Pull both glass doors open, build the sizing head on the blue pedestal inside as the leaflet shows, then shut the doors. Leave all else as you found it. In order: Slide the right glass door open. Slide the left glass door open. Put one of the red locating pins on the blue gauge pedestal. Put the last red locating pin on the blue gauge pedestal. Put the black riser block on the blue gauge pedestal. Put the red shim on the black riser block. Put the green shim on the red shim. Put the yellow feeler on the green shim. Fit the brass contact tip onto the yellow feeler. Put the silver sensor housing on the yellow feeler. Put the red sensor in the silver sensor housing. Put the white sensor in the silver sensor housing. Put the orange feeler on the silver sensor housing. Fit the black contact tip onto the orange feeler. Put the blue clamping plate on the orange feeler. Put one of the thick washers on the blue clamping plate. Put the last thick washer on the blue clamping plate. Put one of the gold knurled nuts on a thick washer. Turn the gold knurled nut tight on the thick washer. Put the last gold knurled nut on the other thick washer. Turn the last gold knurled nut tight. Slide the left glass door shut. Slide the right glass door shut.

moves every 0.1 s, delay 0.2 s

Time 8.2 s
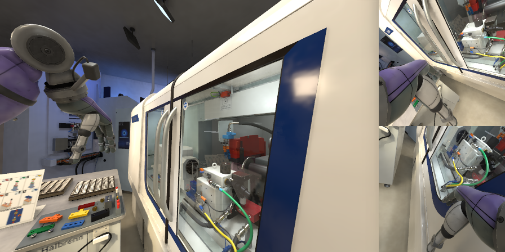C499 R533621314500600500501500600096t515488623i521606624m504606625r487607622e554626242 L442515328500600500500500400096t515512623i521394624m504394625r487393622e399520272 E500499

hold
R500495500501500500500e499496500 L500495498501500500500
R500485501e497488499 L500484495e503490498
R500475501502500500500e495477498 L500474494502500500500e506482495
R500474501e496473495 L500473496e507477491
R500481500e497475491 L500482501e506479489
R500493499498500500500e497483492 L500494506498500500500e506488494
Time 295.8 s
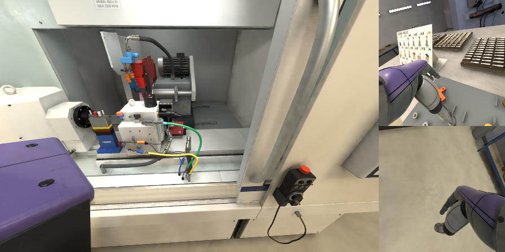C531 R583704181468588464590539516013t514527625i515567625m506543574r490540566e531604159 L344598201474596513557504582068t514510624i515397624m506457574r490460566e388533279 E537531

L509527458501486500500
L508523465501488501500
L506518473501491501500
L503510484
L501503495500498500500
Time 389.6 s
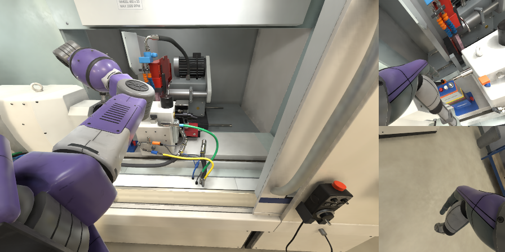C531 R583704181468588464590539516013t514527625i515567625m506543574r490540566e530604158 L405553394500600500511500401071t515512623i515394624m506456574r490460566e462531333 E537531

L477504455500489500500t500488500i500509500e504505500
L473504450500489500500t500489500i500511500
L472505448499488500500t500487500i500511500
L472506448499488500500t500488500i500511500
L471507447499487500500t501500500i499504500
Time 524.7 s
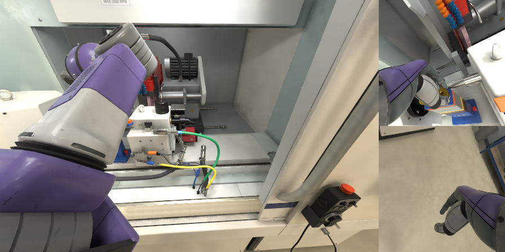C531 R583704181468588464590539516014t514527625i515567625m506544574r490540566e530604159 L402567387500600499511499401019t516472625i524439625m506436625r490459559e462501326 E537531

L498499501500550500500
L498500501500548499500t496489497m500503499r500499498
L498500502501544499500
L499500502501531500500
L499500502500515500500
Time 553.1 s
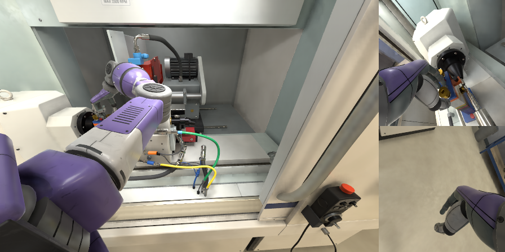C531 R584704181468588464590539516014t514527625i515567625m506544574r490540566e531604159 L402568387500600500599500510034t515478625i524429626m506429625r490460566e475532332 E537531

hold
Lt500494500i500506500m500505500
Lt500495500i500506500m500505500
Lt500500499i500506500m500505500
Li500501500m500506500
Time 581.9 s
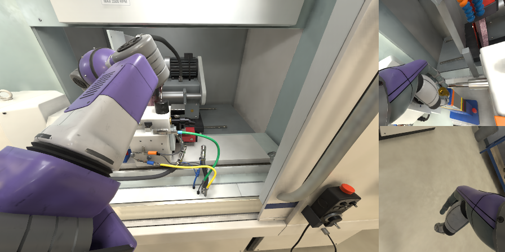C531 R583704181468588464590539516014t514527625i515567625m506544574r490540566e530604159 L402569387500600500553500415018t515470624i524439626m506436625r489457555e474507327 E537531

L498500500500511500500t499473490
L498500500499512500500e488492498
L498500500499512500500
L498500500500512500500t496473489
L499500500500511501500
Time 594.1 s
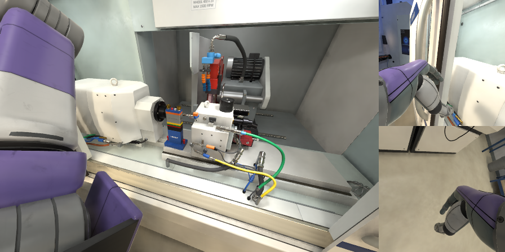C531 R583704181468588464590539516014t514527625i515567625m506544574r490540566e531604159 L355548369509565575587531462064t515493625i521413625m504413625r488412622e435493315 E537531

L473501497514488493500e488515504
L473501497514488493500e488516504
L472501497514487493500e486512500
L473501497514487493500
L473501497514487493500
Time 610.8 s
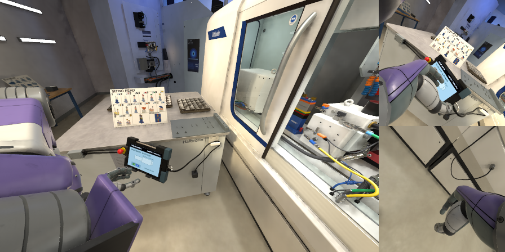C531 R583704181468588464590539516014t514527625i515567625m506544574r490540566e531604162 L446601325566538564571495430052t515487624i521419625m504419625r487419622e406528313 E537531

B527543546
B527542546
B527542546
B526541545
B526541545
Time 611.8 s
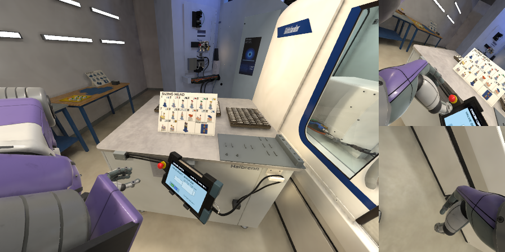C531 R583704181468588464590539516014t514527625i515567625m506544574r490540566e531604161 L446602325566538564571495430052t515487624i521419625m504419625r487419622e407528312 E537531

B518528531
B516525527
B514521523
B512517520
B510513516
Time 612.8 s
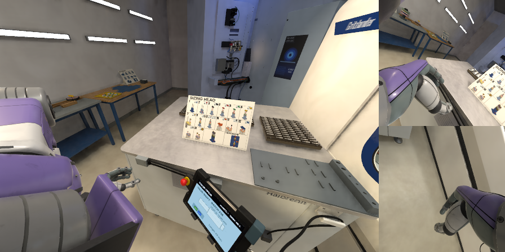C531 R584704181468588464590539516014t514527625i515567625m506544574r490540566e531604159 L447602325566538564571495430052t515487624i521419625m504419625r487419622e409528311 E537531

hold
hold
hold
E492500
E474498
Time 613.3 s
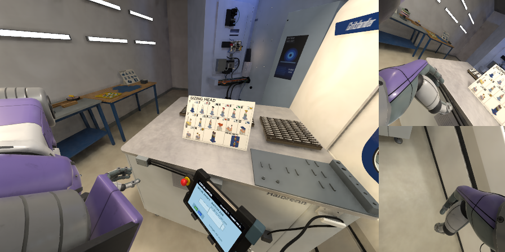C531 R584704181468588464590539516014t514527625i515567625m506544574r490540566e531604159 L447602325566538564571495430052t515487624i521419625m504419625r487419622e409528312 E537531

E448496
E418493
E390491
E364489
E344488
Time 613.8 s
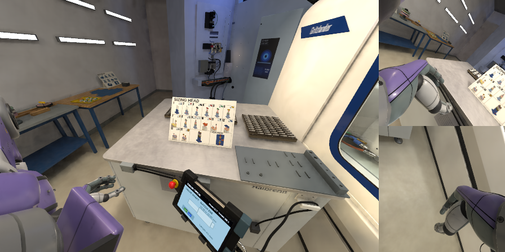C530 R591704200477588458585539536014t514527625i515567625m506544574r490540566e545604167 L426602311551538577585495447052t515487624i521419625m504419625r487419622e392528289 E525530

E331487
E324486
E323486
E329486
E340487
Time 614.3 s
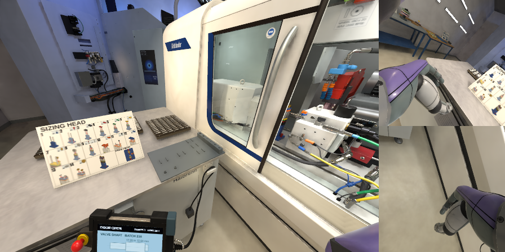C527 R581706275515588455531539587014t514527625i515567625m506544574r490540566e574606218 L388604228477538590596495527052t515487624i521419625m504419625r487419622e380530188 E477527

E359489
E383491
E412493
E444495
hold
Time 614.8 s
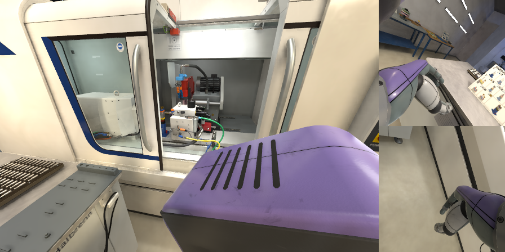C523 R524708317542588478462539584014t514527625i515567625m506544574r490540566e558607271 L417605149421538549551495586052t515487624i521419625m504419625r487419622e439531115 E433523

hold
hold
hold
hold
hold
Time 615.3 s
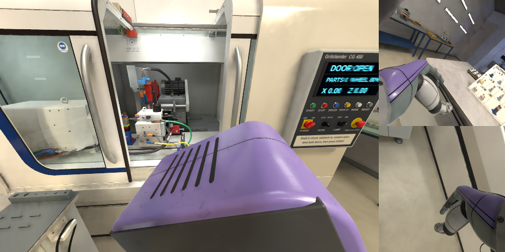C523 R511708319545588484451539578014t514527625i515567625m506544574r490540566e551608278 L429605138415538537538495592052t515487624i521419625m504419625r487419622e456532108 E425523

hold
Rt501497501i500503501m500500502
Rt500488502i500513502m499500514r500499508
Rt500475501i500526501m498516537r499501529
Rt500467498i504532498m498548546r498530552
Rt501472497i503522498m499559534r497557547
Ri505513497m500547513r499557525
Rm500520501r500535504
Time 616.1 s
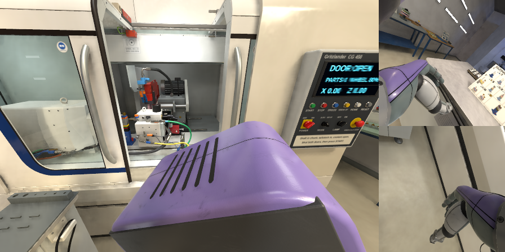C523 R511708319545588484451539578083t515494625i518601626m504584624r488565618e551608278 L429605138415538537538495592052t515487624i521419625m504419625r487419622e456532108 E425523

Rm500507499r500516498
Rr500510499
Rm500502500
B507502499
B519507496
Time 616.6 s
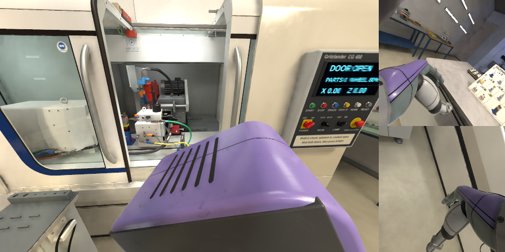C523 R511708319545588484451539578096t515488623i521601626m504606625r488606622e551608278 L429605138415538537538495592052t515487624i521419625m504419625r487419622e456532108 E425523

B532511494
B536512493
B528509495
hold
hold
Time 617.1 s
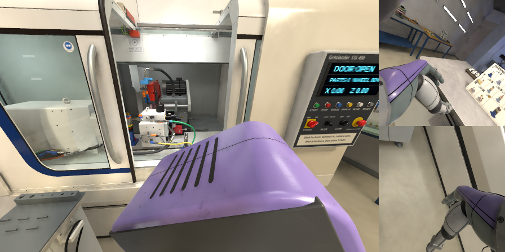C522 R512708319545588484451540578096t516488623i521601626m504607625r488607622e553608279 L430606138416538537538495592052t515487624i521419625m504419625r487419622e458532108 E425523

hold
hold
hold
hold
hold
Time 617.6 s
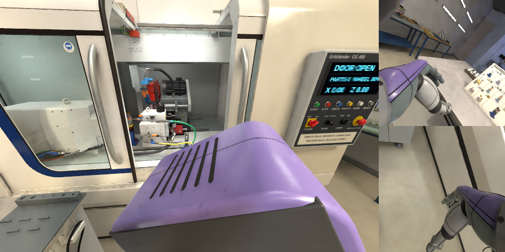C522 R510708319545588484451539578096t516488623i521601626m504607625r488607622e551608278 L429605138415538537538495592052t515487624i521419625m504419625r487419622e456532108 E425523

hold
hold
hold
hold
R506487509501503502500t499509501i500499500m500495500r500496500e511493506
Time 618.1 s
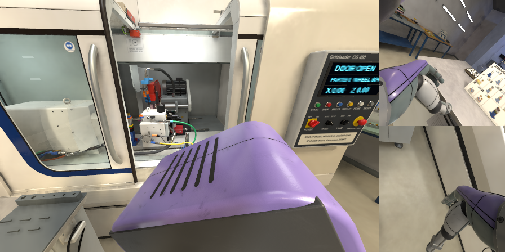C522 R511708319545588484451539578096t516488623i521601626m504607625r488607622e551608278 L429605138415538537538495592052t515487624i521419625m504419625r487419622e456532108 E425523

R511474519503506503500t499515501i500493500m500490500r500490500e521486508
R516463528505508505500t500515501i500492499m500488500r500489500
R518458531505510506500t500511500m500488500r500489500
R520454534505510506500i500493499m500489500r500489500
R520453534505510506500t500511500i500497500m500497500r500493500
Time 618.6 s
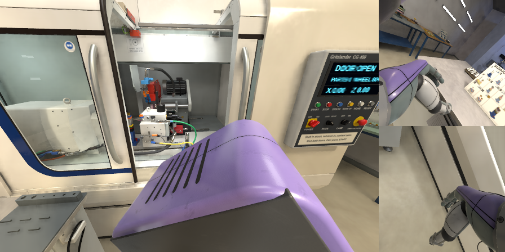C523 R516694329537591485457532585074t515504624i521592625m504594625r488595622e561601281 L429605138415538537538495592052t515487624i521419625m504419625r487419622e456532108 E425523

R520454534505511506500t500501500i500497500m500499500r499500500
R520453535505511506500i500498500m500498500r500499500
R520454534505510505500
R520454533505510505500
R520453534505510505500
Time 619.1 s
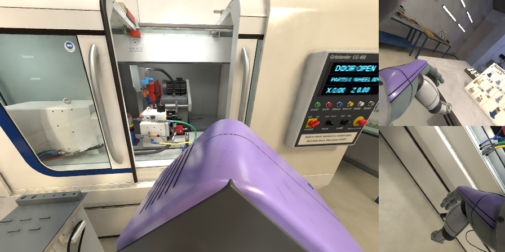C523 R525671346525596487471520593065t515508624i520587625m504587625r488588622e572589283 L429605138415538537538495592052t515487624i521419625m504419625r487419622e456532108 E425523

R520453534505510505500
R519455532505509505500e509486502
R520455531505510506500e503497496
R520454531506510506500e498505494
R520453531506511506500e496507498
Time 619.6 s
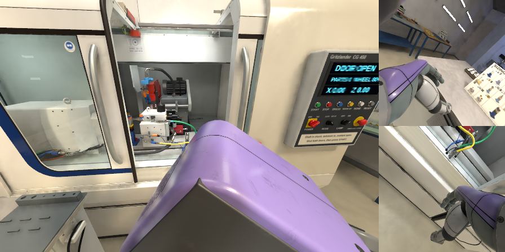C523 R535647363513599492487510599065t515507624i520587625m504587625r488588622e578581284 L429605138415538537538495592052t515487624i521419625m504419625r487419622e456532108 E425523

R521455529506512506500
R521455528506513507500
R519460524507514508500
R517463521508515509500
R516467517509516509500
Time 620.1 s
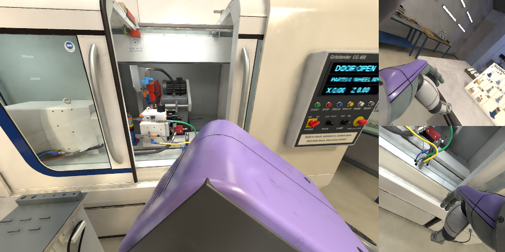C523 R545624378500600502508498600065t515507624i520587625m504587625r488588622e577581286 L429605138415538537538495592052t515487624i521419625m504419625r487419622e456532108 E425523

R515469516509516509500
R514471514508516508500
R514472513508516508500
R515472512508516509500
R515472513508516509500
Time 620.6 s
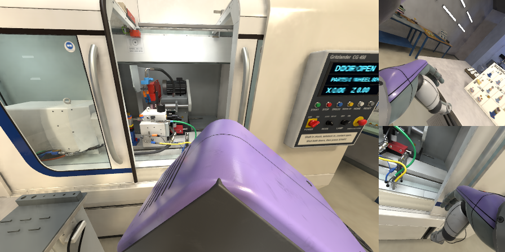C523 R552607387486597518537488592065t515507624i520587625m504587625r488588622e576584287 L429605138415538537538495592052t515487624i521419625m504419625r487419622e456532108 E425523

R515475513508516509500
R515476514508516509500
R514479514508516509500
R513481514508516509500
R513484514508516509500
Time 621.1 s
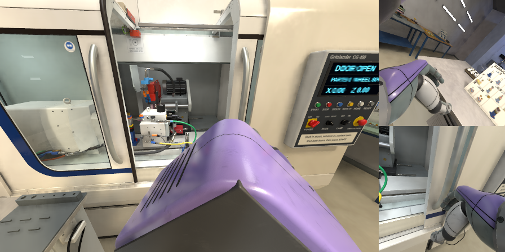C522 R560594394478590537563484576065t515507624i520587625m504587625r488588622e572587291 L429605138415538537538495592052t515487624i521419625m504419625r487419622e456532108 E425523

R514485514508516509500
R513489514508516508500e490505513
R513491514508516508500e491504512
R512492515509516509500
R511493515509516509500
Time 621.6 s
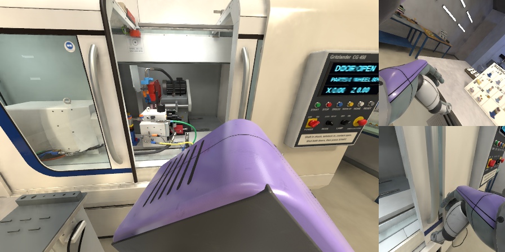C523 R566587402478580555584487553065t515507624i520587625m504587625r488588622e567590298 L429605138415538537538495592052t515487624i521419625m504419625r487419622e456532108 E425523

R511494515508517509500
R511495515507516509500
R510498519508515508500
R507502524507514507500
R501508534505509505500
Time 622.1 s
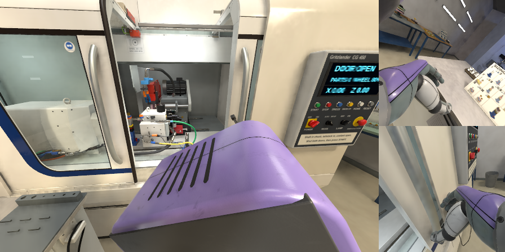C522 R572584411483568571597497526065t515507624i520587625m504587625r488588622e559593306 L429606138415538537538495592052t515487624i521419625m504419625r487419622e456532108 E425523

R497513540502504502500e487490527
R494514537e490489523
R495512528e493490518
R497507515
R499502505
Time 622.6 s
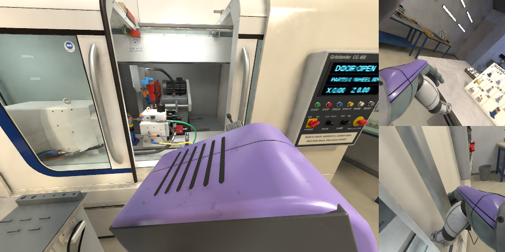C523 R572589428486564575598500517065t515507624i520587625m504587625r488588622e552589318 L429605138415538537538495592052t515487624i521419625m504419625r487419622e456532108 E425523

hold
hold
Rt500503500i501497500m500497500r500498500
Rt500509500i501491500m500492500r500492500
Rt500512500i500488500m500488500r500489500
Rt500512500i500488500m500488500r500488500
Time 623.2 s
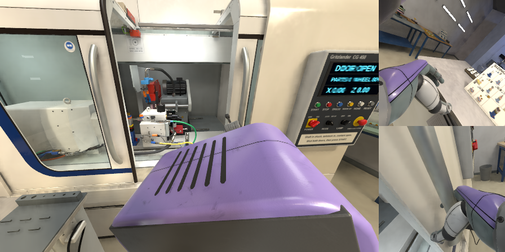C523 R571589430486564575598500518059t515510624i521583625m504583625r488585622e552588319 L429605138415538537538495592052t515487624i521419625m504419625r487419622e456532108 E425523

Rt500510500i500493500m500490500r500489500
Rt500502500i500495500m500495500r500494500
Rt500502500i500496500m500497500r500500499
Rt500499500i500499500m500499500r500498499
Rt500506499i500497499m500498499
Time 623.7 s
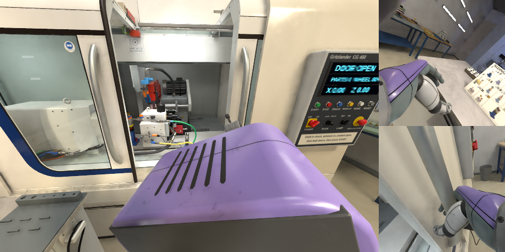C523 R571589430486564575598500518034t515522624i521570625m504570625r488574622e552588319 L429605138415538537538495592052t515487624i521419625m504419625r487419622e456532108 E425523

Rt501512498i500494499m500496499r500498500
Rt501515496i500492498r500497499
Rt501510498i500495499
R497500500t499493502i500504501m500503501r499494500
R483500499500499500500t499489503i500507502r499494500
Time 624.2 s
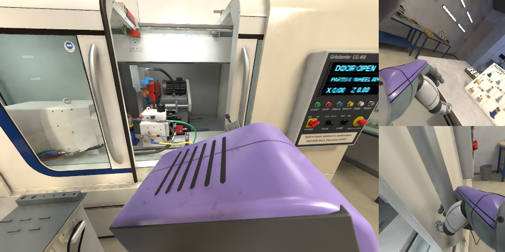C523 R571589430486564575598500518014t516536621i521563624m504566624r488574622e552588319 L429605138415538537538495592052t515487624i521419625m504419625r487419622e456532108 E425523

R467500497500498500500i500507502r499493500
R448500496500497500500r500490498e488509500
R432500495500497499500i499494500r500486498e483510502
R422500494500497498500i499489500r500484497e481509504
R421500494500497498500i500485499r500482497e479507507
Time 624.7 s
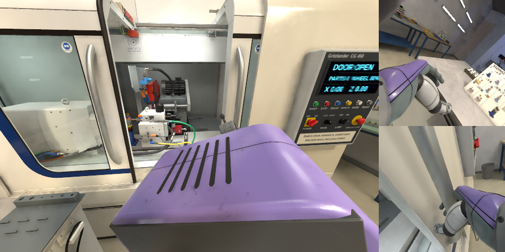C523 R557589428482564575598502522035t515525624i521581626m504569625r488580623e547591318 L429605138415537537538495592052t515487624i521419625m504419625r487419622e454532107 E425523

R425501495500497498500i500485499r500481496e479505509
R431501496499498499500i500488499r501481495e478503511
R435500495499498499500i500493499r501484495e478501512
R437500494500497500500i500497499r501486495e478499512
R437499494500496500500i501500500
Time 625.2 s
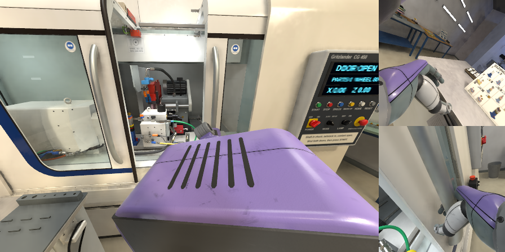C523 R525589425479564574596500527027t515525624i521564625m504569625r487569622e539594322 L429605138415538537538495592052t515487624i521419625m504419625r487419622e456532107 E425523

R436499493499496500500i500502500
R433499493499496500500i500501500e473496514
R431499493499496500500i500500499e471494514
R430500493499496499500i501499500e468493514
R431500493499496499500r501485495e465492513
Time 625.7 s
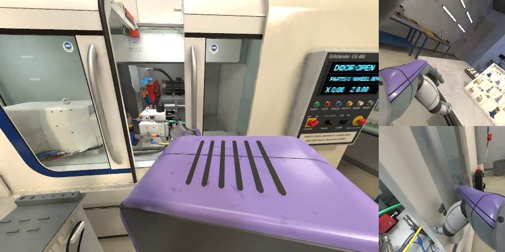C523 R495589423474564573594500533029t515525624i521568625m504569625r487571622e526593327 L429605138415538537538495592052t515487624i521419625m504419625r487419622e455532107 E425523

R432500493499496499500e462492512
R433500493499496499500e459491510
R434500493499496499500r500486495e457491507
R434499492499496500500e454490504
R433499492499496500500i499498500e451489501
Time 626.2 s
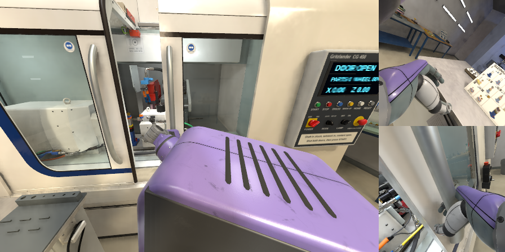C523 R465590420470564571592500539029t515525624i522569625m504569625r488568621e509589332 L429605138415538537538495592052t515487624i521419625m504419625r487419622e455532107 E425523

R432500492499496499500e449487499
R431500492499496499500r501488496
R431500492498496499500
R434500492498496499500r501489497
R439500493499496499500
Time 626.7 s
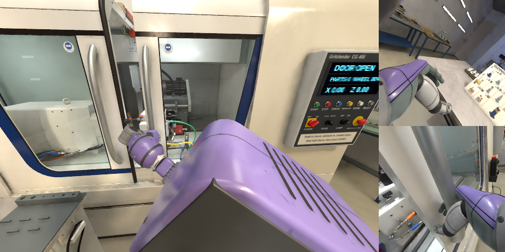C523 R435589418465563569589500545029t515525624i521569626m504569625r488568621e486584331 L429605138415538537538495592052t515487624i521419625m504419625r487419622e455532108 E425523

R449500494499497499500r500490497
R460500494499498499500i501499500r500491497
R472500495499498499500r500493498
R481499496r500494498
R487499496i500501500r500495498
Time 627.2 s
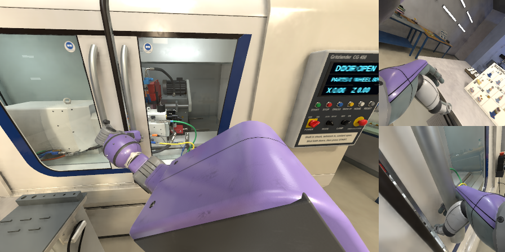C523 R414590416462564567587499549029t515525624i521567625m504569625r488565621e469574327 L429605138415538537538495592052t515487624i521419625m504419625r487419622e456532107 E425523

R485500496r500496498
R485500497499499499500
Rr500496499
Rr500496499
Rr500497499
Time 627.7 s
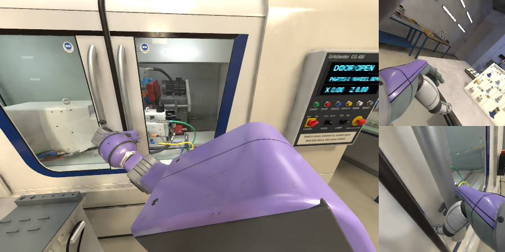C522 R411589416460562567587501550030t515525624i521570626m504569625r487567621e466573327 L429605138415538537538495592052t515487624i521419625m504419625r487419622e455532108 E425523

R488501497t500497500i500501499m500503500r500500499
R491501495497500495500t500491500i500507499m500508500r501503500
R495500491497500493500t500489500i500511499m500511500r500511500
R503494480i500510500m500508500r500511500
R510489467i500506500r500509500
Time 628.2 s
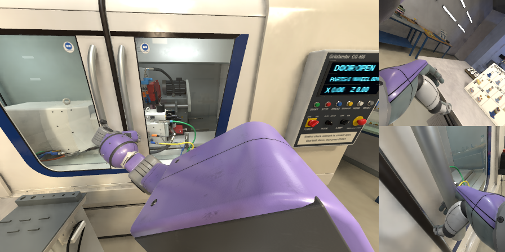C523 R412589414460564566586501551045t515518624i521578625m504576625r488573621e468574326 L429605138415538537538495592052t515487624i521419625m504419625r487419622e455532107 E425523

R517494455r500503499e522528496
R519506448i500499500r500496499
R513526451i499493501m499493499r500498500
R507541460i500494501m500498500
R504547468499501499500i500497500r500498501
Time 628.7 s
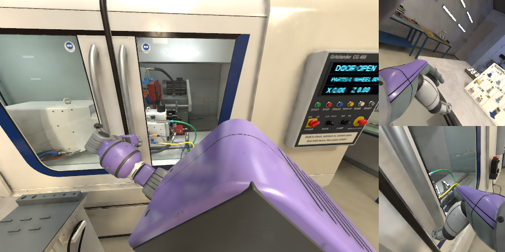C522 R420591394462566565586499551054t515513624i521583625m504581625r488583621e479589323 L429605138415538537538495592052t515487624i521419625m504419625r487419622e456532108 E425523

R503545471i500499500
R503536476m500501500e510516486
R502529480e508511490
R501516489
R500506496
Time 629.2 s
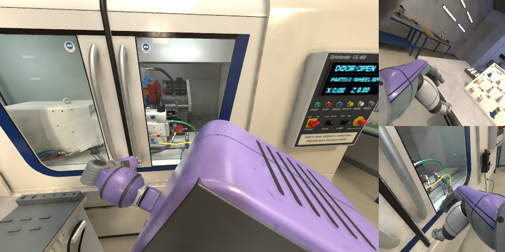C522 R421611380463566565586498550052t515513624i521581625m504580625r488581622e486600315 L429605138415538537538495592052t515487624i521419625m504419625r487419622e456532108 E425523

hold
hold
hold
hold
hold
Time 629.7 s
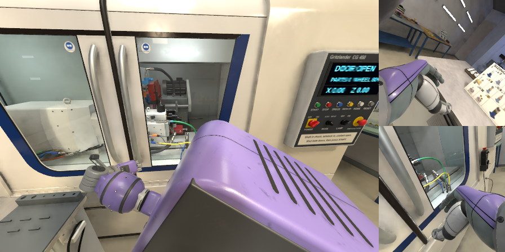C522 R421613379463566565586498550053t515513624i521581625m504581625r488581622e486600314 L429605138415538537538495592052t515487624i521419625m504419625r487419622e456532108 E425523

hold
hold
hold
hold
hold
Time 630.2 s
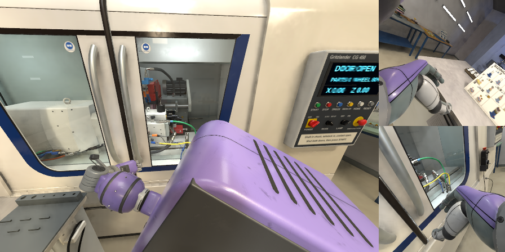C523 R421613379463566565586498550053t515513624i521581625m504581625r488581622e486600314 L429605138415538537538495592052t515487624i521419625m504419625r487419622e456532108 E425523

done
